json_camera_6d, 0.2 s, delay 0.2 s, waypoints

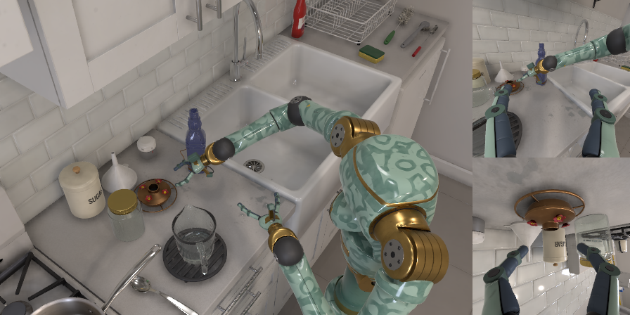R -180 56 1441, -84 47 27, 15 69 -71, 55, tips 0 -32 96, 0 34 96. L 56 108 1187, -35 -60 72, 94 -24 26, 83, tips 0 50 96, 0 -49 97. Camera 1128, 1 -72 -70
{"right": {"position": [-0.180, 0.056, 1.441], "rotation": [0.522, 0.555, 0.648, 0.151, 0.688, -0.710], "gripper": 0.055, "thumb": [0.000, -0.032, 0.096], "index": [0.000, 0.034, 0.096]}, "left": {"position": [0.056, 0.108, 1.187], "rotation": [-0.020, -0.760, -0.649, 0.936, -0.243, 0.256], "gripper": 0.083, "thumb": [0.000, 0.050, 0.096], "index": [0.000, -0.049, 0.097]}}

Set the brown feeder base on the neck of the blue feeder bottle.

{"right": {"position": [-0.199, 0.067, 1.448], "rotation": [0.521, 0.554, 0.649, 0.151, 0.689, -0.709], "gripper": 0.052, "thumb": [0.000, -0.034, 0.096], "index": [0.000, 0.030, 0.096]}, "left": {"position": [0.057, 0.109, 1.187], "rotation": [-0.021, -0.767, -0.642, 0.937, -0.239, 0.255], "gripper": 0.083, "thumb": [0.000, 0.050, 0.096], "index": [0.000, -0.049, 0.097]}}
